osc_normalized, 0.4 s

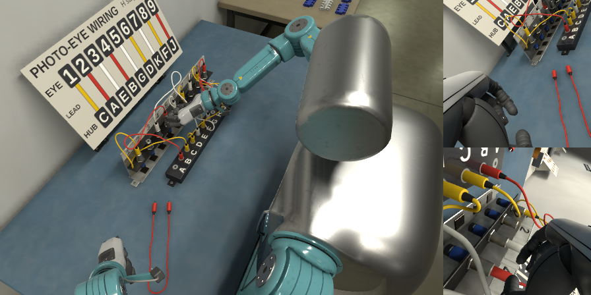R 579 -178 133, 91 -5 -41, 6 100 2, 10, tips 18 29 107, 17 65 108, 6 44 74. L 391 293 171, -5 -9 -99, -84 54 0, 14, tips 17 -26 106, 18 -67 108, 6 -43 74. Base. Camera 101 389 909, 27 -54 -80, -90 -44 0

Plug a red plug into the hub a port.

[-0.338, -0.076, 0.176, 0.025, 0.221, -0.132, 0.71, 0.000, -0.011, -0.001, 0.004, 0.010, 0.000, 0.000, 0.000, 0.000, 0.053, -0.367, -0.237, -0.277, 0.101, 0.637, 0.71, 0.000, 0.000, 0.000, 0.000, 0.000, 0.000, 0.000, 0.000, 0.000, 0.000, 0.000, 0.000]
